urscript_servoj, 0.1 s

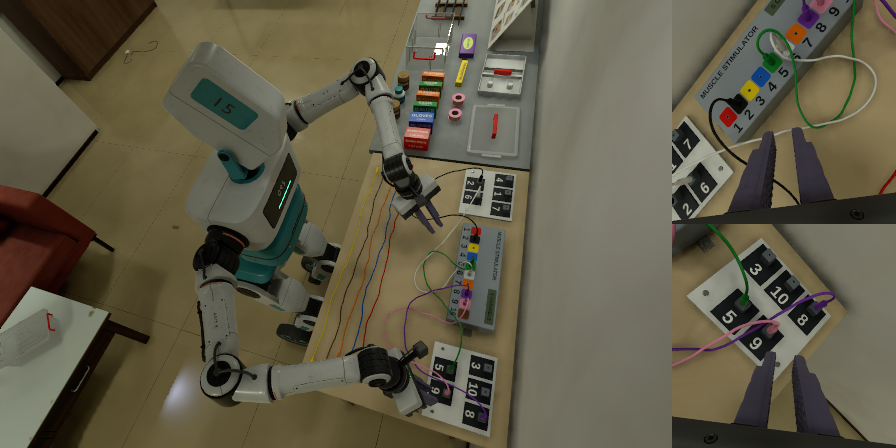R joints 106 58 -108 84 -93 63 -10, 620 -390 134, 45 0 -89, 54 -80 26, 20. L joints 114 24 -112 97 -93 64 31, 564 74 145, 43 -6 -90, -63 -74 -25, 20. Torso joints 310. Base. Camera 594 -500 1129, -28 45 -85, 95 28 -17
servoj([1.8552, 1.0183, -1.8829, 1.4640, -1.6161, 1.0984, -0.1736]) # right
rq_move(216) # right
servoj([1.9843, 0.4211, -1.9591, 1.6944, -1.6302, 1.1175, 0.5436]) # left
rq_move(216) # left
set_torso([0.310])
set_base([0.000, 0.000, 0.0000])

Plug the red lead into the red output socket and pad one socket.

servoj([1.9085, 1.0062, -1.8958, 1.5335, -1.6280, 1.2532, -0.2199]) # right
servoj([2.0171, 0.4943, -1.9666, 1.7136, -1.5349, 1.2318, 0.3352]) # left
set_base([0.000, 0.000, 0.0001])
